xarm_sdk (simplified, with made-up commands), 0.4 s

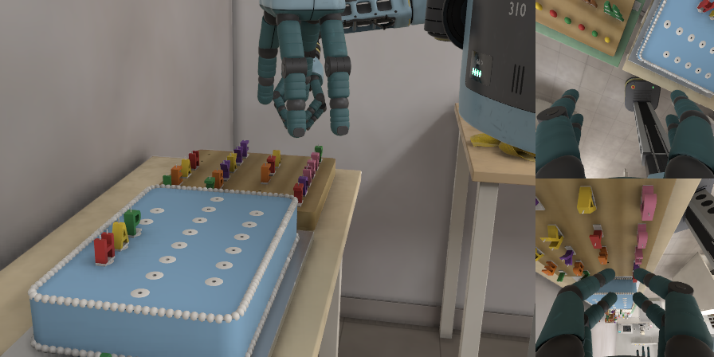R 282 -450 1008, 24 54 -80, -92 40 0, 22, tips 18 -19 131, 19 19 131, -19 19 131, -19 -19 131. L 451 224 1185, 0 0 -100, 0 -100 0, 112, tips 19 66 131, 19 -66 131, -19 -66 131, -19 66 131. Base. Camera 603 815 1314, -19 -93 -31, -98 20 1
right.set_servo_cartesian([282.4, -449.7, 1008.4, -179.7, 36.4, -113.5])
right.set_gripper_position(167)
right.move_thumb(18.4, -19.5, 131.1)
right.move_index(18.6, 18.6, 130.8)
right.move_middle(-18.6, 18.5, 130.9)
right.move_ring(-18.6, -18.5, 131.2)
left.set_servo_cartesian([451.4, 223.8, 1184.9, 180.0, 0.2, 0.0])
left.set_gripper_position(850)
left.move_thumb(18.6, 66.1, 131.0)
left.move_index(18.6, -66.1, 131.0)
left.move_middle(-18.6, -66.1, 131.0)
left.move_ring(-18.6, 66.1, 131.0)
base.move(0.0, 0.0, 0.0)

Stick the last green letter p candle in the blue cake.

right.set_servo_cartesian([223.8, -516.0, 975.4, -180.0, 36.1, -113.6])
right.move_index(18.6, 18.0, 130.7)
right.move_middle(-18.6, 18.4, 131.0)
right.move_ring(-18.6, -18.9, 131.3)
left.set_servo_cartesian([451.4, 223.8, 1184.9, 180.0, 0.1, 0.0])
base.move(-0.1, -0.1, 0.0)
